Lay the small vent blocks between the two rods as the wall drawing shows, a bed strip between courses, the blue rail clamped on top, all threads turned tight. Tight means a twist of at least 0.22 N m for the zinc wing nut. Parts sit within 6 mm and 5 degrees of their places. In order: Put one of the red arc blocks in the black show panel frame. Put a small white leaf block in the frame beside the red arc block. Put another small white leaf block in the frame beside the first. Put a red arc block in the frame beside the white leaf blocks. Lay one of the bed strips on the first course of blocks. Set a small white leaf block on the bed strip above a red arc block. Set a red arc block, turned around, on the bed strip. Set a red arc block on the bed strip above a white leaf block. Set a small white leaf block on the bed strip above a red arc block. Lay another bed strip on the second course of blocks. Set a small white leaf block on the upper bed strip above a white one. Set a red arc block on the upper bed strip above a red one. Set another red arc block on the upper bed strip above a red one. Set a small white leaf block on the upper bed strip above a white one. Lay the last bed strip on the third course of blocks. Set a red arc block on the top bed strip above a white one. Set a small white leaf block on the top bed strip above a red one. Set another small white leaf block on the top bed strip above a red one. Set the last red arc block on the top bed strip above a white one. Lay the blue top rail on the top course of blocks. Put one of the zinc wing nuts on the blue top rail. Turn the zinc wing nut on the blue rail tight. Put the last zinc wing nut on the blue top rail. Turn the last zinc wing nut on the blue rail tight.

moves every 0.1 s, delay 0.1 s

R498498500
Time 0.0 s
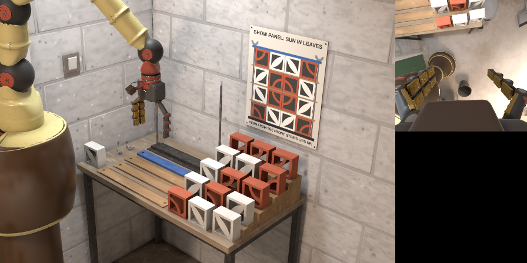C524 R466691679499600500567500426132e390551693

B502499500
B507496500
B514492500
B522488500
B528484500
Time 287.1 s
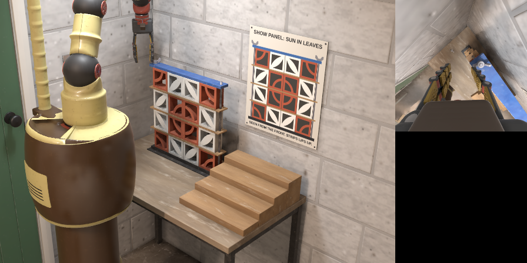C524 R439688883501600500599499515056e418574789

R503499530
R520499524
R530498510
R532497493
R524496479
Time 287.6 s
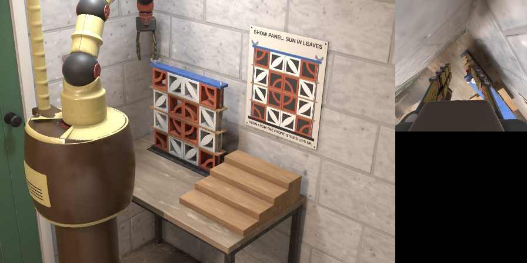C524 R448689893500600499599501515056e424581796

R511496469
R494498468
R480499473
R479499482
hold
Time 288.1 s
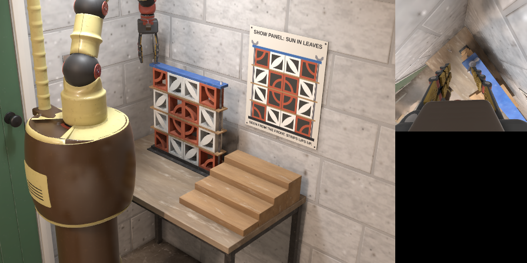C524 R446688880500600501599500516056e421572787

R497500496
hold
hold
hold
R486498504
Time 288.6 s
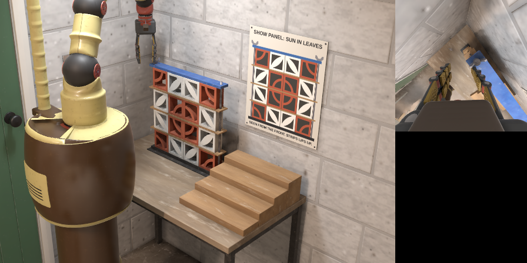C524 R445689879500600500599500516056e421572787

R475498512
R477498522
R491498529
R510499527
R525500519
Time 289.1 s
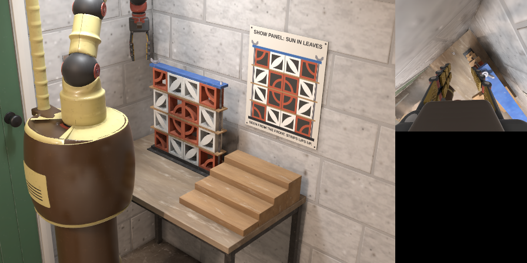C524 R439689891500600499599500516056e419579795

R532498503
R530497487
R519496474
R506496468
R495498473
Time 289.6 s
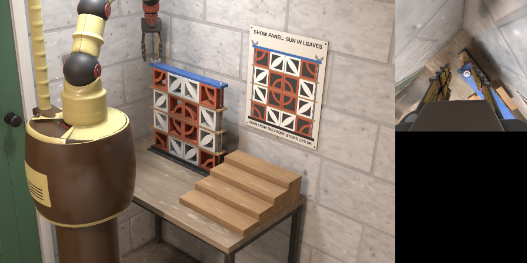C524 R451689885499600500599500516056e424577791

R493499483
R502501498
R513503509
R516506512
R513507509
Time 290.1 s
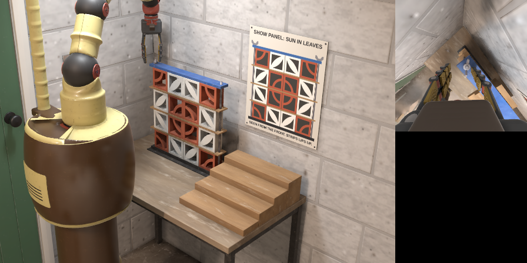C524 R454691885500600500599500516056e426578792

R506504503
hold
hold
R499497498500500500460
R500498499500500500460
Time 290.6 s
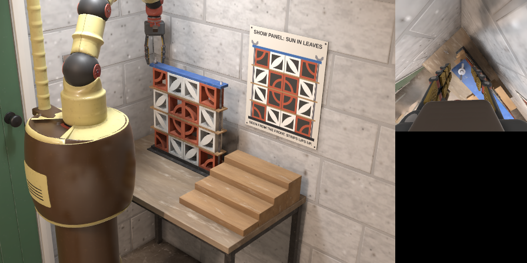C524 R455692886500600500599500516056e427580793

R501499499500500500460
hold
hold
R499497498501500500460
R499498498500500500462
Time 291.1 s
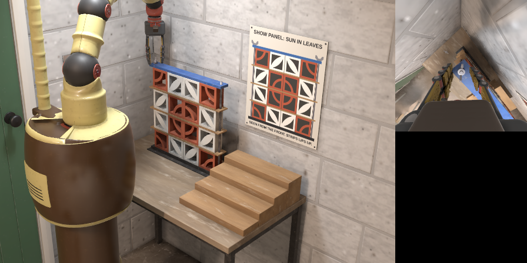C524 R455692887500600500599500516038e427580793

R500498498500500500500
hold
hold
hold
hold
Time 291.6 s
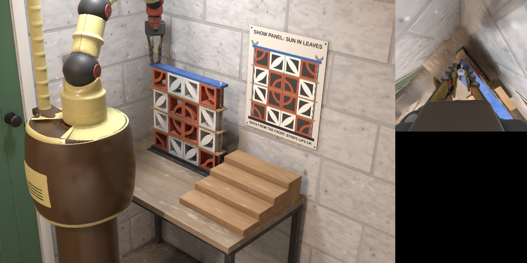C524 R456692887500600500599500515018e427580793

hold
hold
hold
hold
R499498498500521500500
R499498498500542500500
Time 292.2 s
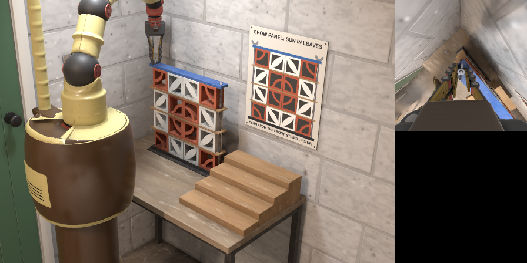C524 R456692887500600500599500513018e427580793

R498498498500551500500
R498498498500552500500
R498498498500553500500
R498498498501551500500
R498498499501539500500
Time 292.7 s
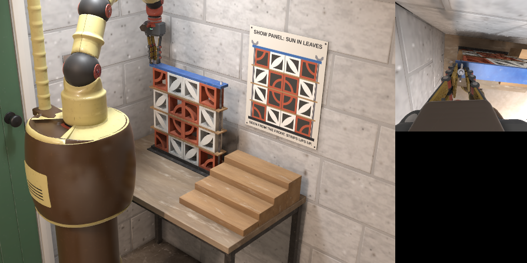C524 R456692886500600499570499429018e427580793

R498498499500526501500
R499498500500515501500
R499498500501510500500
R499498500501507500500
R498498499501506500500
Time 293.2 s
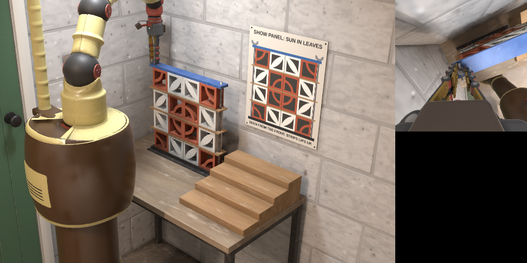C524 R456692886501600499540499408017e427580794

R498498500501506501500
R498498500501507501500
R499497500500511501500
R499497500500515500500
R499497500501514500500
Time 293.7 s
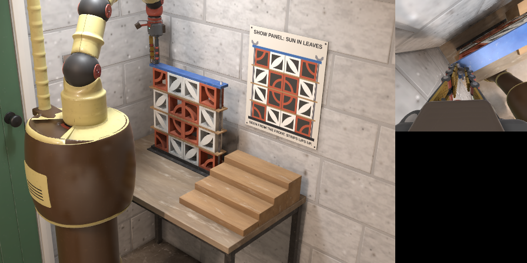C524 R456692886500600499527499404017e427580794

R499498500501510500500
R499497500501507500500
R499497500501507500500
R500498498500499500500
hold
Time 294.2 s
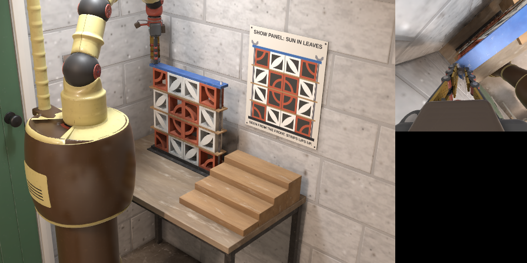C524 R456692886500600499515498401017e427580794

hold
hold
hold
R500498498501500500527
hold
hold
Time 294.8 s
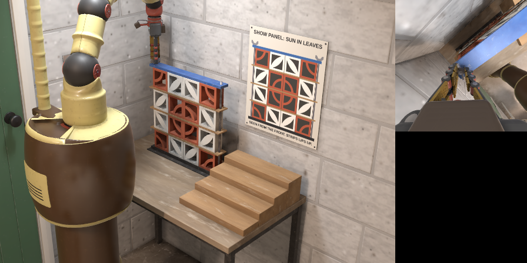C524 R456692886500600499517499401017e427580794

hold
hold
hold
hold
hold
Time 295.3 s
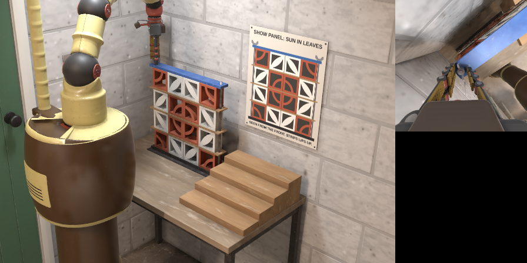C524 R456692886500600499517499401040e427580793

hold
hold
R500496498
R500490498
R500481498
R499472498
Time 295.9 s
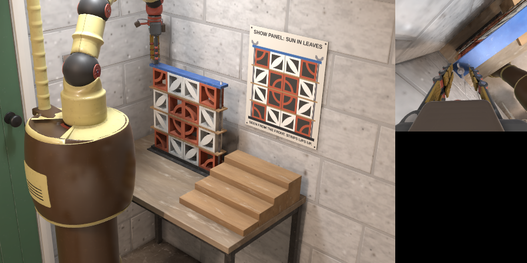C524 R456689886500600499517499401044e427578792

R498468497501498500492
R492473495500494500500
R486482493500488500500
R479496491500481500500
R475508489500475500500
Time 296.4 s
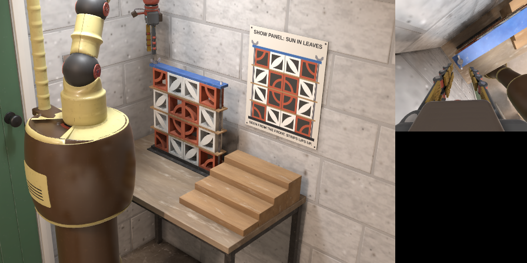C524 R450678884501600500533500406038e423572788

R473521489500472500500
R476528491500470500500
R480535493500469500500
R484540495500469500500
R486543496500469500500
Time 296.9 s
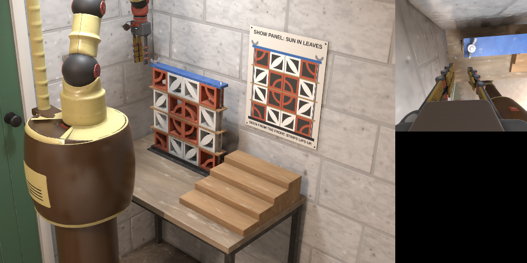C524 R439695881501600500578500437036e419575790

R487545497500469500500
R488546498500469500500
R488547498500469500500
R489548498501469500500
R489549498501469500500
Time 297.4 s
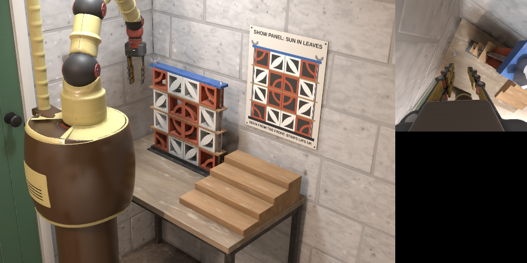C524 R432721881501600500599499489036e417586798

R490549499501469500500
R490549499500469500500
R490549499501469500500
R490550499501469500500
R490551500501469500500
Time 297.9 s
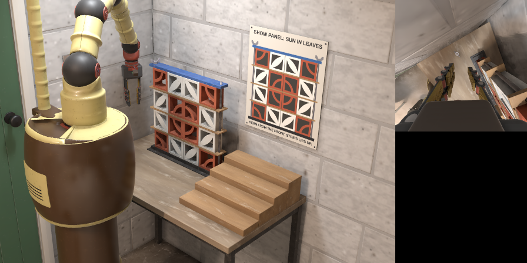C524 R427748881500600500589500545036e416603807

R490551500501470500500
R490551500501471500500
R491551500501473500500
R493549499501476500500
R494546499501480500500
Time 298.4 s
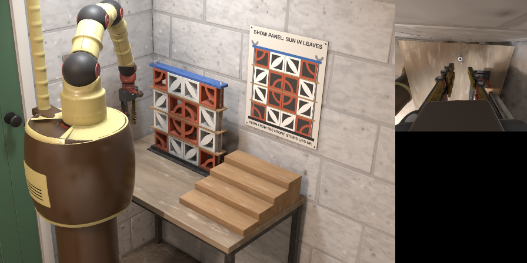C524 R422776881500600499556501583036e414625815

R496539499502486500500
R497531499502492500500
R499521499501496500500
R500514499
R500506500
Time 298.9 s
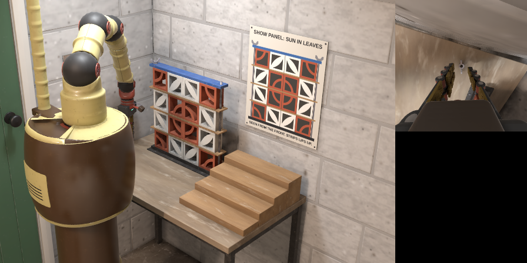C524 R421793882500600500542500591036e414639818

hold
hold
hold
R501505497
R502512497
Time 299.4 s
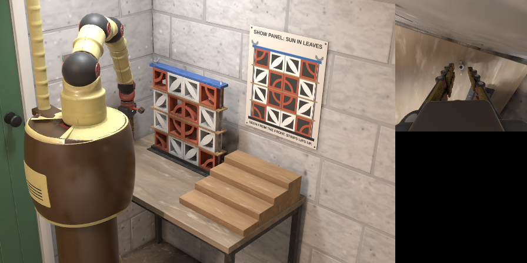C524 R421794882500600500542500591036e414640818

R501519497
R501520499
R500518497
R500511498
R500503499
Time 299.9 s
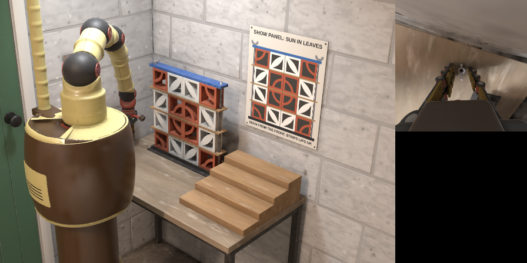C524 R421804881500600500542500591036e414649819

hold
hold
R500498499500500500472
hold
hold
hold
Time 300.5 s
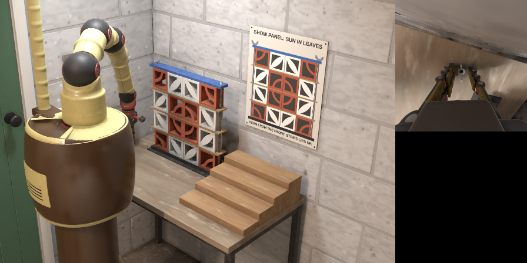C524 R421805881500600500542500591036e414650819

hold
hold
hold
hold
hold
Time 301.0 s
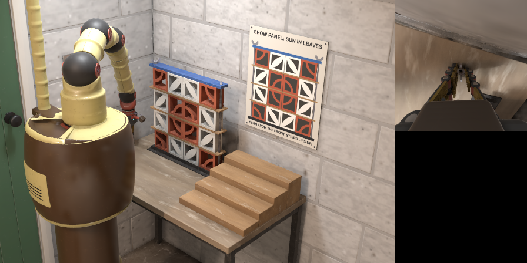C524 R421805881500600500542500591018e414650819

hold
hold
hold
R500494499
R500488499
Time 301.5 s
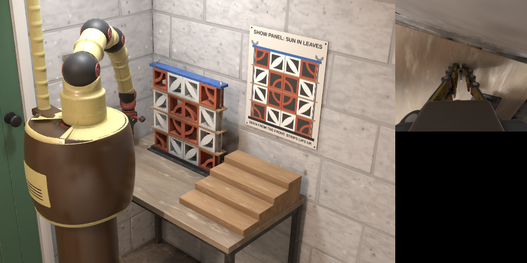C524 R421804881500600500542500591018e414649819

R501478498
R502469495
R507460491
R513455486500499500500
R518452481500498501500
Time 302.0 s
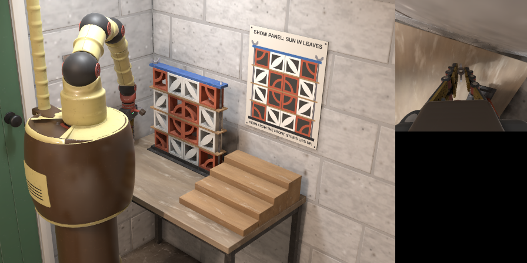C524 R423790879500600501542499591018e416632816

R522452476499498501500
R525454475498498500500
R526455474498497500500
R526456473499497500500
R527457472499498500500
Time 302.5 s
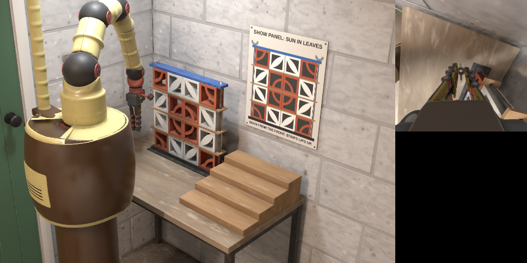C524 R435767867499600501538499592018e424608806

R528458471499498499500
R529457472499497499500
R529458471499497500500
R529458472499497500500
R530459472499497500500
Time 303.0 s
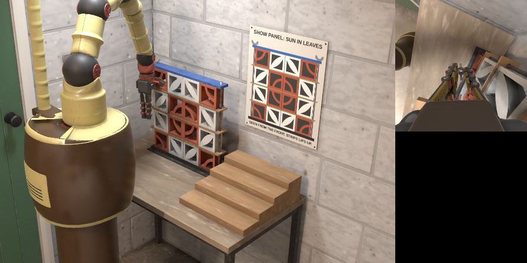C524 R450745853499600501534499594018e430588791

R530459472499497500500
R531459473499496500500
R532459474499496500500
R534459475499496500500
R535459476499496500500
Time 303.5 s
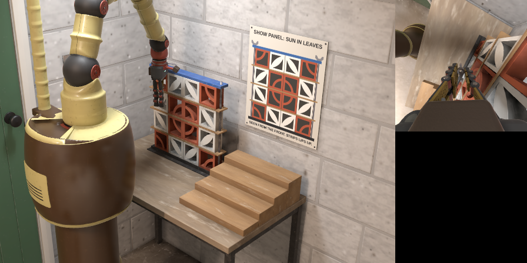C524 R466724839499600501528499596018e436574776

R535460476499496499500
R536460477499495499500
R537460478499495500500
R538461479499495500500
R539462479499495500500
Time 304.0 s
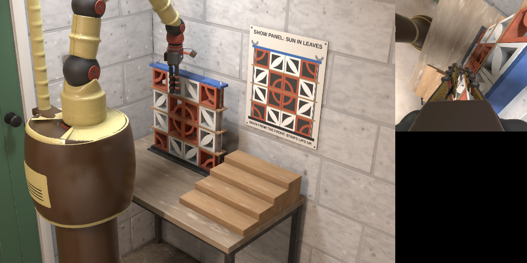C524 R484704828499600501520499598018e439564762

R540463480499495499500
R542464482499495499500
R544466484499495500500
R547470485499495500500
R549474487500495500500
